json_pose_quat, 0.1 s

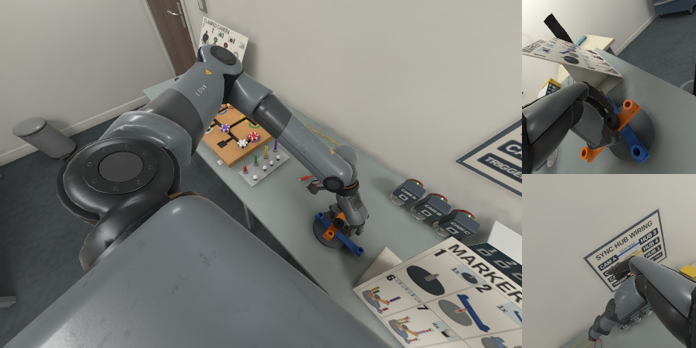R 494 -276 500, 59 67 -45, 70 -70 -12, 96, tips 17 -13 122, 29 106 123, 6 107 125, -18 107 121. L 390 -52 86, 1 1 -100, 31 95 1, 36, tips 17 -20 123, 26 -73 125, 6 -73 124, -13 -40 67. Base. Head 37 57. Camera 105 42 635, 43 33 -84, 61 -79 0
{"right": {"position": [0.494, -0.276, 0.500], "rotation": [0.246, -0.799, -0.296, -0.462], "gripper": 0.096, "thumb": [0.017, -0.013, 0.122], "index": [0.029, 0.106, 0.123], "middle": [0.006, 0.107, 0.125], "ring": [-0.018, 0.107, 0.121]}, "left": {"position": [0.390, -0.052, 0.086], "rotation": [0.007, 0.156, 0.988, 0.005], "gripper": 0.036, "thumb": [0.017, -0.020, 0.123], "index": [0.026, -0.073, 0.125], "middle": [0.006, -0.073, 0.124], "ring": [-0.013, -0.040, 0.067]}, "base": [0.000, 0.000, 0.000], "head": [0.654, 1.002]}

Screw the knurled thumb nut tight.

{"left": {"position": [0.388, -0.054, 0.087], "rotation": [0.005, 0.013, 1.000, 0.000]}}
